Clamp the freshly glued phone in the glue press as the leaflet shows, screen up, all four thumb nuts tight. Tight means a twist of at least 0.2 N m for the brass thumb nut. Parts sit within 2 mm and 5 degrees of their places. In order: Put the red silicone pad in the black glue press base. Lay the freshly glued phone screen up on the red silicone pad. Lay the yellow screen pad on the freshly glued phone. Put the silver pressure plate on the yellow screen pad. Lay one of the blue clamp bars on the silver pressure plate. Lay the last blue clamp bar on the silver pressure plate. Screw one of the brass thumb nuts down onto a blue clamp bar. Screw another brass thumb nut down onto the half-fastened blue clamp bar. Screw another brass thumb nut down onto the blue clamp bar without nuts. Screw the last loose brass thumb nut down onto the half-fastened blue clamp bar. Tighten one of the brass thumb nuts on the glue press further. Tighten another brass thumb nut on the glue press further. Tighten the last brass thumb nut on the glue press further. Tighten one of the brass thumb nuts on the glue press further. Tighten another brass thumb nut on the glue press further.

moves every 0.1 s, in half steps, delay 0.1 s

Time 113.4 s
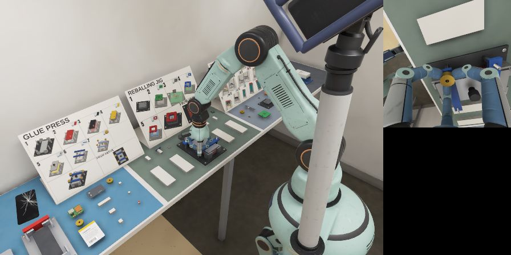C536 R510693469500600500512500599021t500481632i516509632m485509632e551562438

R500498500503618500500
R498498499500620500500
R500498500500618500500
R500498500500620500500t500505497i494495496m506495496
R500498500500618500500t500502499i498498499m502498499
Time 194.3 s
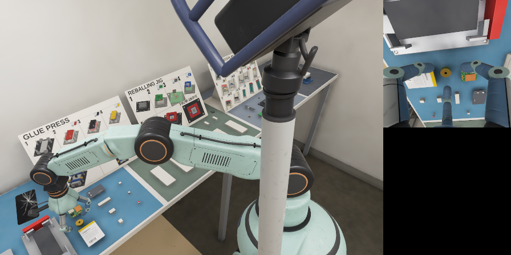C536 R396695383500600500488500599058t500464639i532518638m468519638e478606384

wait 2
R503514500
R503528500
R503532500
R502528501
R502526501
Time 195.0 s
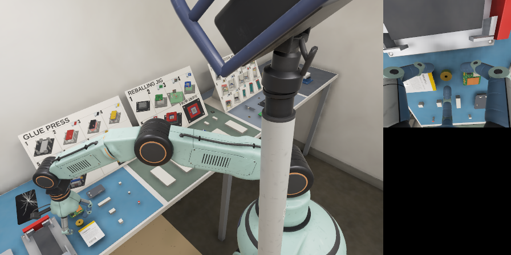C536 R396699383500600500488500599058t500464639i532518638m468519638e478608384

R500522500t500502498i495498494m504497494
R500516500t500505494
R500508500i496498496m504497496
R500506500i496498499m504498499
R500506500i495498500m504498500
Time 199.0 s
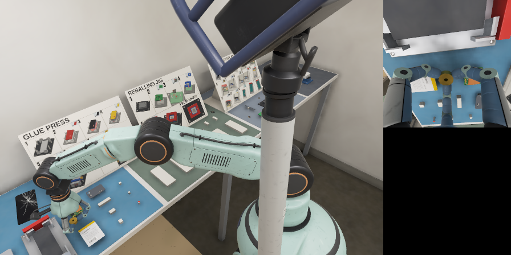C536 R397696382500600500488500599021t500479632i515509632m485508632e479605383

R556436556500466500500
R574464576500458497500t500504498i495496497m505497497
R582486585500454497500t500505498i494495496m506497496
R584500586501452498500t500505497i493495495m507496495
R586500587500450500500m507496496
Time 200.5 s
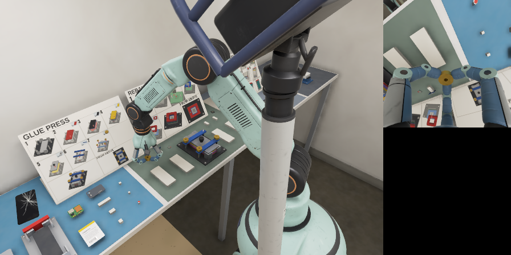C536 R457682446500600499402500520020t500479631i515508631m486508631e514563414

R586500587501450498500
R584500586501450498500
R584500586501452498500
R584500586501452498500
R586500587501450498500
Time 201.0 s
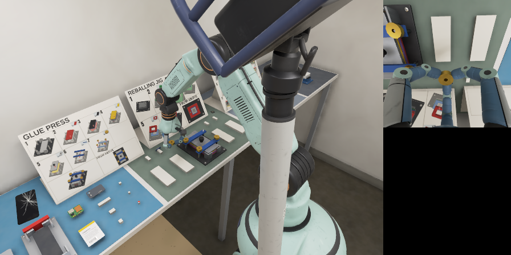C536 R480682470500600499403499474020t500479631i515508631m486508631e524562424

R584500586501450498500
R584498586502450501500
R584500586502452501500
R579502580501454498500
R572504572501458498500
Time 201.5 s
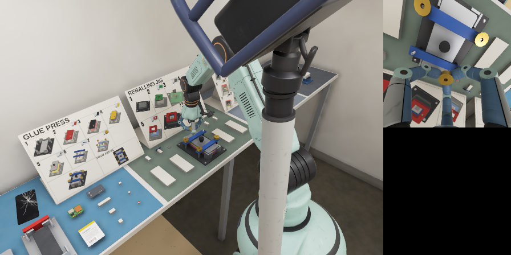C536 R503682494499600499425499433020t500479631i515508631m486508631e534564435

R551512553501470498500m506495496
R531518532501482498500
R514514515503490500500
hold
hold
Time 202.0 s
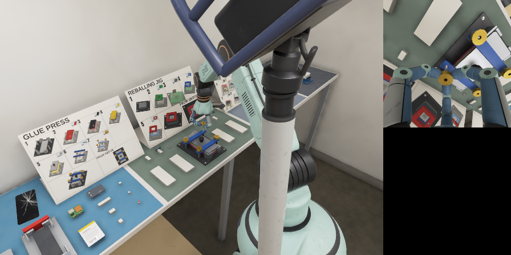C536 R515685507500600500444500417020t500479632i515508631m485507631e539569443

Rt500503498i497497498m503498498
hold
hold
hold
R498508499
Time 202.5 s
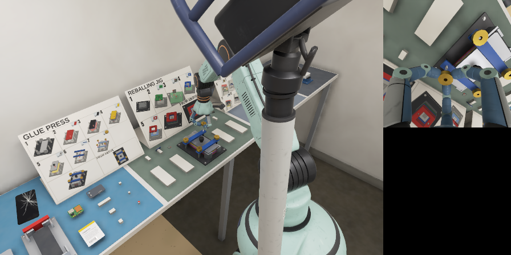C536 R515685507500600500445500417021t500478632i515508631m485507631e539569442

R498516499
R498522499
R500522500
R500516500500494500500
R500510500500484500500
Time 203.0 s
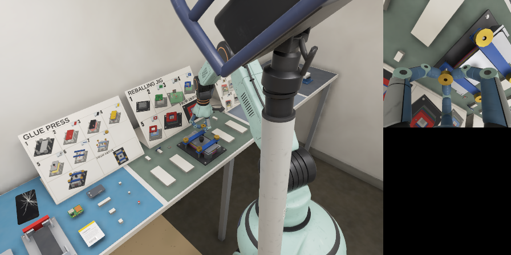C536 R515689506500600500445500417021t500478631i515508631m485507631e538571444

R500506500500472500500
R500504500500462500500
R501502498500460500500
R502502497500460500500t500505498i495496497m505497497
R503500500500458500500t500506497i494495496m506496496
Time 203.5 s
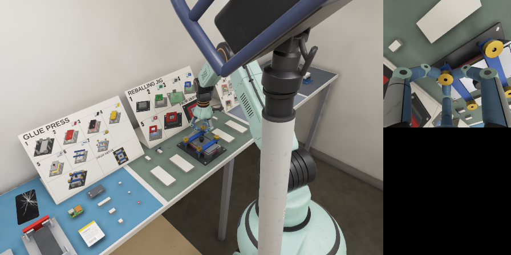C536 R515691506500600500469500405021t500478631i515508631m485507631e538572445

R504500501500460500500
R502500501500464500500
R500502500500468500500
R498508499500476500500
R500510500500488500500
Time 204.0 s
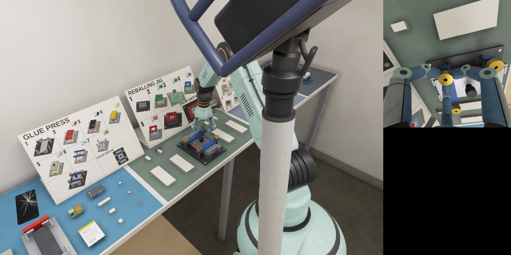C536 R515691506500600500505500400021t500479631i515508631m485507631e538572445

R500506500500496500500
R500502500500498500500
hold
hold
R500500500500550500500
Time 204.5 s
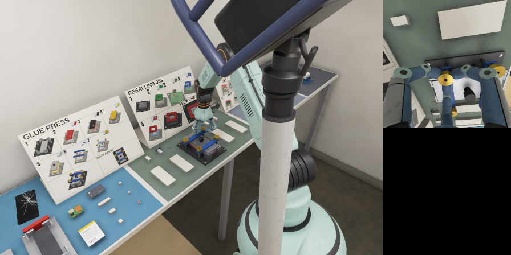C536 R515693506500600500511500401020t500479631i515508631m485507631e538573445

R500502503500600500500t500506497i494494496m507496496
R500502503500618500500
R500502503500618500500
R502502504500620500500
R503502502500618500500
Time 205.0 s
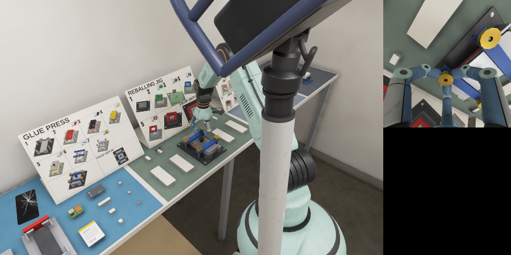C536 R515693506500600500435500424020t500479631i515508631m486508631e537573445

R503502502500618500500
R504502501500620500500m506493496
R506502499500620500500
R504502498499618502500
R504502498499620502500
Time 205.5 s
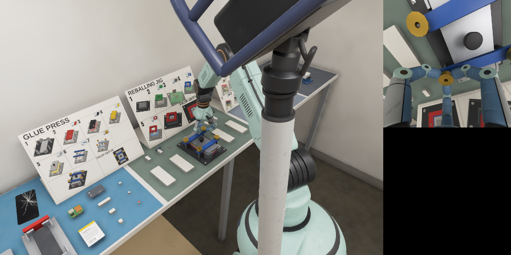C536 R515693507500600500403500525020t500480631i515508631m485508631e537574446

R502502497500618500500
R503502495500620500500t500505498i493494495m507494495
R502502494500618500500
R501502496500618500500
R501502496500620500500
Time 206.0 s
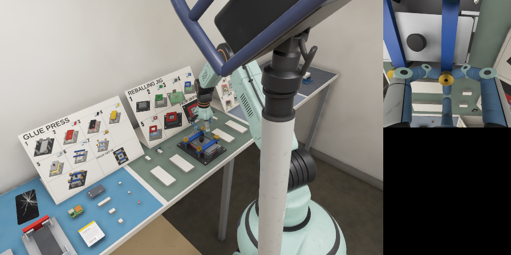C536 R515693508500600500481500598020t500480631i515508631m485508631e538573446

R499502494500620500500
R498502496500620500500
R498502496500618500500
R495502497500618500500
R495500497500618500500
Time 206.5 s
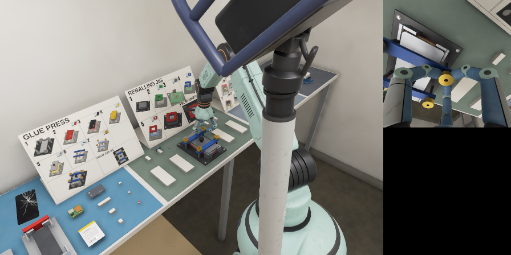C536 R516693507500600500580500559020t500480631i515508631m485508631e538573446

R496500499500620500500
R496502499501620498500
R494502501501618498500t500504498i494496496m505495496
R494500501500618500500t500501500i498498499m502498499
R496500502500612500500t500499500i501500500m499500500
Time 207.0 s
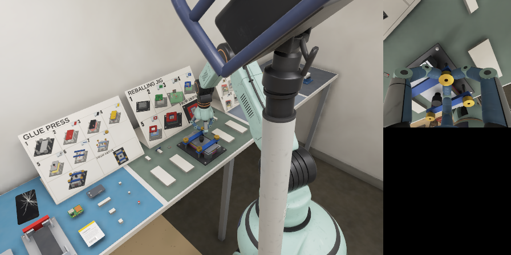C536 R516693507500600500589500454020t500480631i515508631m485508631e538573446

R498502503500568500500t500497500i502501500m498501500
R498502503500524500500
hold
Rt500501500
R500500500500492500500t500501500
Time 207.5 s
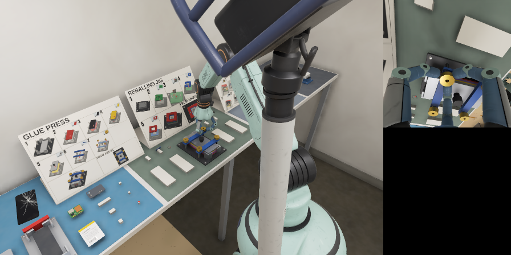C536 R515693507500600500553500415027t500477631i517510632m483511632e538574446

R500500500500450500500
R500500500500406500500m500499499
R500500500500386500500i500499499m501499499
R500498500500382500500
R499498502500382500500i500499500
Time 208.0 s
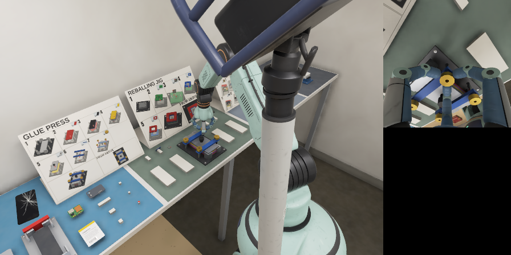C536 R515693507500600500591500459026t500478631i518510632m483510631e538574446

R499500502500382500500m501500500
R500500500500380500500
R500500500500382500500
R499500502500382500500
R499500502499380502500m502501500
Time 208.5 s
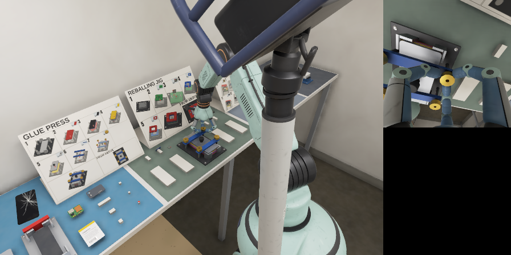C536 R515693507500600501577500564026t500478631i518510632m482509632e538573446

R500500500499382502500
R500500500500382500500m502500499
R500500500500382500500
R500500500500380500500
R500500500500380500500
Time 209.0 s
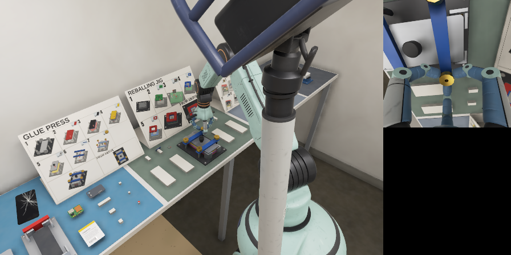C536 R515693507499600500476500597026t500478631i518509632m483510632e538573446

R498500499500382500500
R498500499500382500500
R500500500500380500500m500499500
R500500500500382500500m500499500
R501500498501382498500m500500501
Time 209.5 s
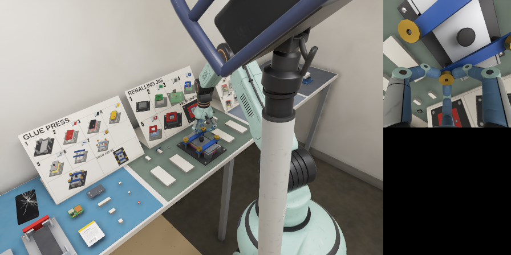C536 R515693507499600500402499520025t500478631i518509632m483510631e538573446

R501500498501380498500m500501500
R500500500500382500500
R500500500500380500500
R500500500500380500500
R500500500500382500500
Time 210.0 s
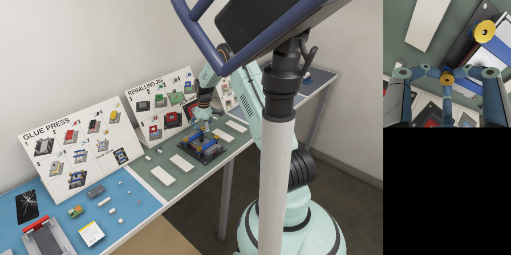C536 R515693507500600500440500420026t500478631i518510632m483510632e538573446

R500500500500398500500t500505501i496498500m503498501
R500500500500482500500i500501500m499500501
R499500502500570500500
R499502502500610500500t500500499i497498498m502498498
R500502500500620500500t500502497i492496496m507496496
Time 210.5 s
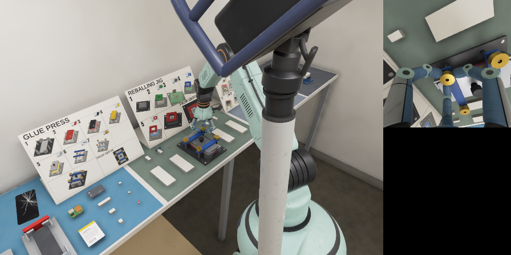C536 R515692507500600500475500403024t500481633i518510632m483510633e538573446

R501502498500620500500t500505496i489494494m510494494
R501500498500618500500t500506496i489495494
R500500500500618500500
R500500500500618500500t500506497i491496495m509497496
R500500500500620500500
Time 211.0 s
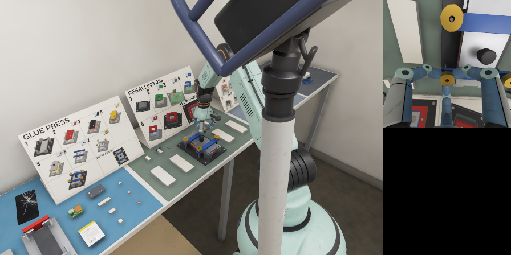C536 R515693507500600500402500481021t500481631i516509632m485507631e538574446

R500500500500620500500i491495495
R498500499500620500500
R498500499500618500500
R498500499500618500500
R498500499500618500500
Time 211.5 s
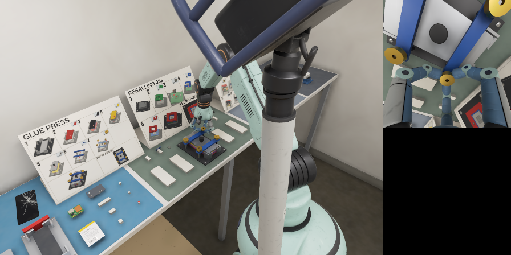C536 R516693507500600500441500580021t500481632i516509632m485507632e538574446

R498500499500618500500
R497500500500620500500
R497500500500620500500
R497500500500620500500
R497500500501618498500
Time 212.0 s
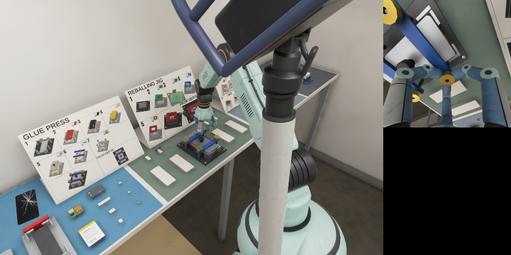C536 R516693507500600500547500588021t500481632i516509632m485508632e538574446

R497500500501620498500
R498500503500620500500
R498500503500620500500m509497495
R499500502501618498500
R499500502501618498500t500504498i493496497m507498496
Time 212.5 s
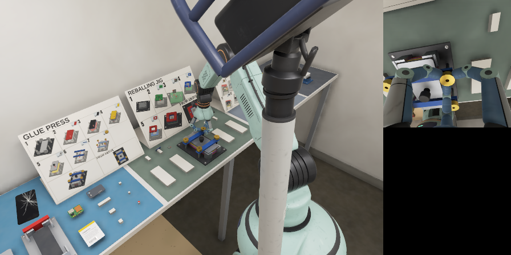C536 R515693507500600500600500496020t500482632i516509632m485508632e538574446

R499500502502618501500t500501499i497499499m502499499
R500500503502610501500t500499500i501500500m499500500
R500500503500568500500t500497500i502501500m497501500
R499500502498526499500
R500500500
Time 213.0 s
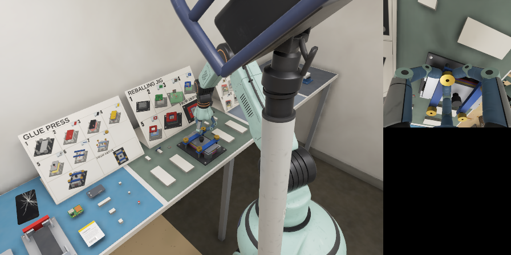C536 R515693507500600500554500416024t500480632i518510633m483509632e538574446

hold
hold
Rm499501500
R500500500500472500500i501501500
R500500500502424501500t500499501
R500500500502392501500m499501501
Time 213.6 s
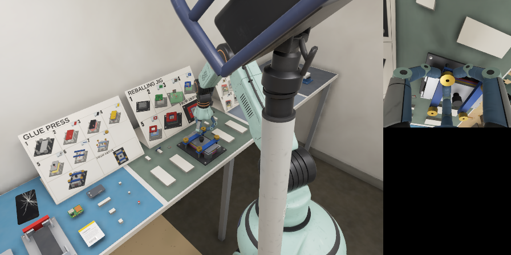C536 R515693507500600500559499419027t500478632i519510633m481510632e538574446

R501500498500382500500
R500500500500382500500
R500500500500382500500
R500500500500382500500
R500500500500382500500
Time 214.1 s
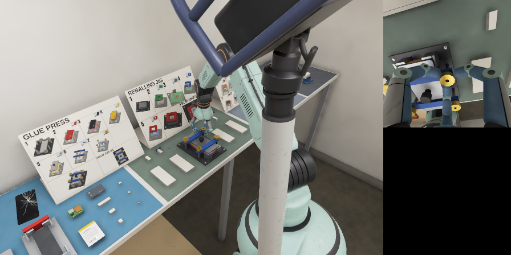C536 R515693507500600500599500513029t500477633i520511633m480511633e538573446

R500500500499382502500
R500500500499380502500
R500500500500380500500
R500500500500382500500
R500500500500382500500
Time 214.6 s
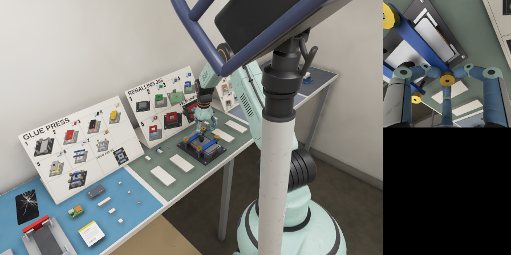C536 R515693507499600500531500595029t500477633i520511633m480511633e538573446

R500500500500380500500
R500500500500380500500
R499500502500380500500
R500500500500382500500
R500500500498382499500
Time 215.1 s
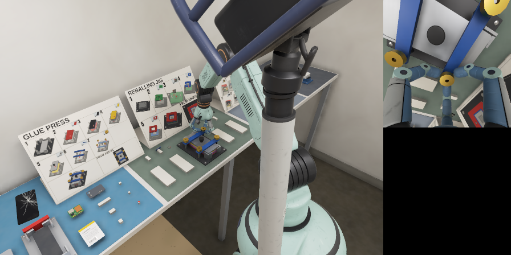C536 R515693507499600500428500569029t500477633i520511633m480511633e538573446

R500500500500382500500
R500500500500382500500
R501500498500380500500
R500500500500382500500
R500500500500382500500
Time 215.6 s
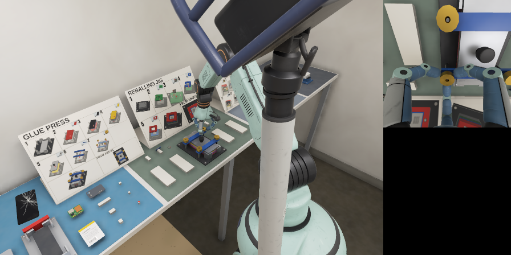C536 R515693507500600500407500465029t500477633i520511633m480511633e538574446

R500500500500382500500
R500500500500382500500
R500500500500382500500
Rt500505500i496498500m505498500
R500500500500530500500
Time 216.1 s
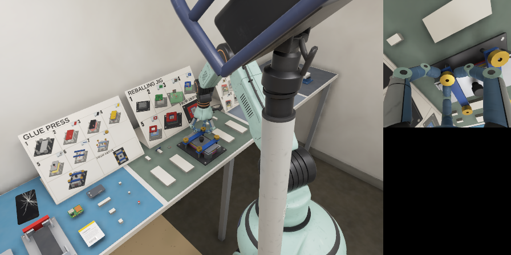C536 R515693507500600500491500400029t500477633i520511633m480511633e538574446

R500500500500596500500t500505500i496498500m505497500
R500502500500618500500t500500499i499500499m501499499
R501502498500620500500t500502498i495498497m504497497
R501502498500618500500t500505496i492495494m508495494
R500500500500618500500t500507496i490494494m510494493
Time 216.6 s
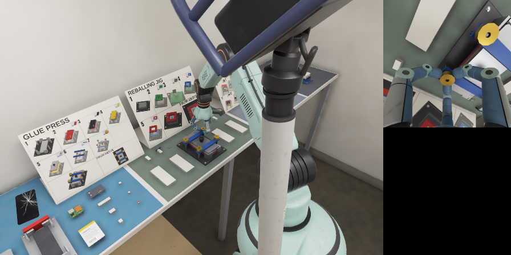C536 R515693507500600500427500432023t500480633i517510632m484509633e538574446

R500500500500618500500
R498500499500620500500m509495494
R498500499500620500500i491496495
R500498500500618500500
R500498500500618500500
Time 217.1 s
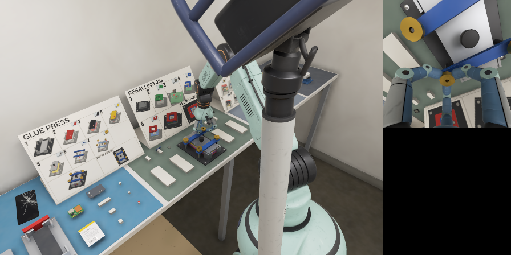C536 R515693507500600500407500536021t500481632i516509632m484508632e538574446

R498500499500618500500
R498500499500620500500
R498498499500618500500
R498498499500618500500
R498498499500620500500
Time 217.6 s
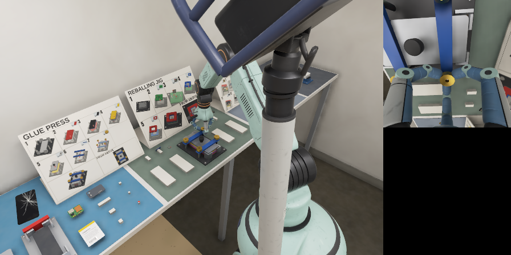C536 R516693507499600500492500600021t500481632i516509632m484508632e538574446

R499498502501618498500
R499498502501620498500
R497498500500620500500
R499498502500620500500
R500498500500618500500
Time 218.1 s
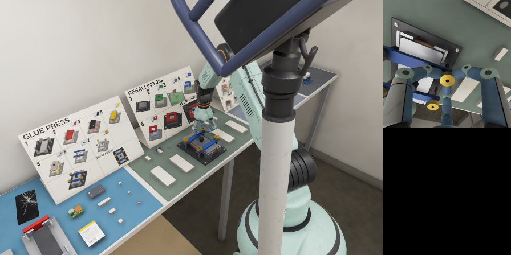C536 R515693507500600500587500550021t500482632i516509632m484509632e538574446

R500498500501618498500
R499498502501618498500
R499498502500620500500t500503498i496497497m505498497
R500498500500620500500t500499500i499500500m501500500
R500498500500592500500t500498500i502501500m498501500
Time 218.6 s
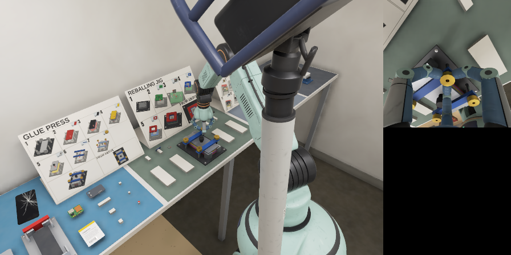C536 R515693507500600500583500444021t500481632i516509632m484509632e538574446

R500500500500542500500t500497500i502502500m497501500
R500500500500512500500
hold
Rm499501500
R501500498500472500500
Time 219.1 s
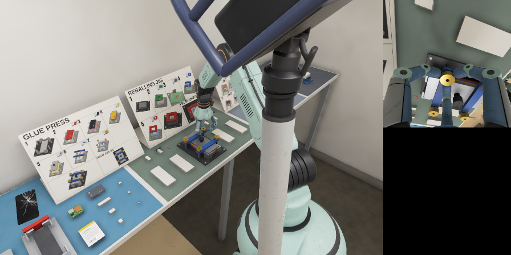C536 R515693507500600500552500415027t500478632i519511632m481510633e538574446

R501500498500426500500
R500500500500392500500i501500500
R500500500500382500500
R500500500500380500500
R500500500500380500500
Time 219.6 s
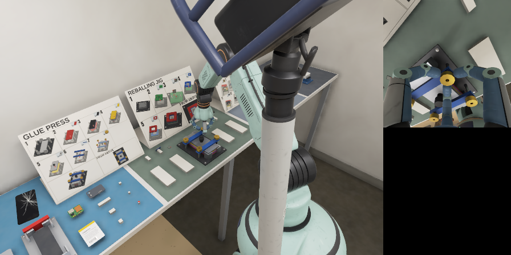C536 R515693507500600500595500469029t500478632i519511632m481511633e538573446

R500500500500382500500
R500500500500382500500
R502500501500380500500
R502500501499382502500
R500500500499384502500
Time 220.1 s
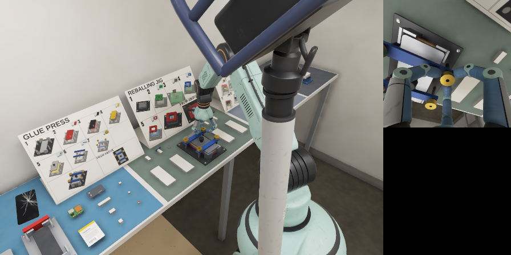C536 R515693507500600501569500573029t500478632i520511632m481511633e538573446

R500500500500382500500
R500500500500382500500
R499500502500382500500
R499500502500382500500
R500500500500382500500
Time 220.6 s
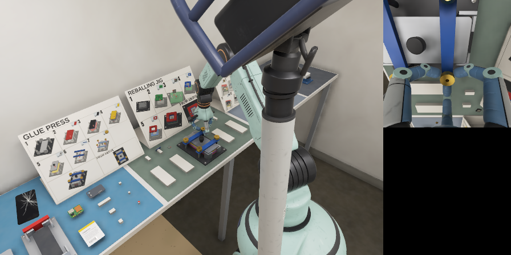C536 R515693507499600500465500594029t500478632i520511632m481511633e538573446

R501500498500380500500
R500500500500380500500
R500500500500382500500
R500500500498380499500
R500500500500380500500
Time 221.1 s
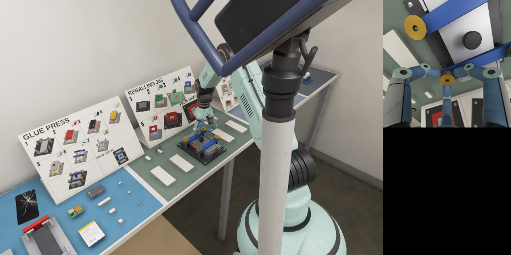C536 R515693507499600500400499509029t500478632i520511632m481511633e538574446

R498500499500382500500
R500500500500382500500
R500500500500382500500
R500500500500380500500
R500500500500380500500
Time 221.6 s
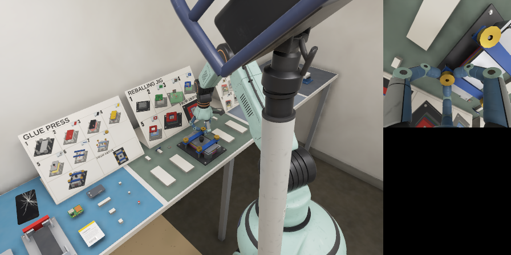C536 R515693507500600500448500414029t500478632i520511632m481511633e538574446

R500500500500434500500t500505500i496498500m504497500
R500502500500530500500
R500502500500596500500i496498500m504498500
R501502498500618500500t500499500i499500500m501500499
R501502498500620500500t500502498i495498497m504498497
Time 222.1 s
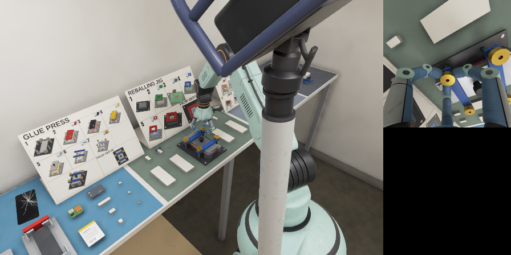C536 R515693507500600500465500406023t500481633i518510633m483509633e538574446

R501502498500620500500t500505496i492496494m508495494
R500500500501620498500t500507496i490495493m509493493
R499498502500618500500i491496495m509493494
R500498500500618500500
R500498500500620500500
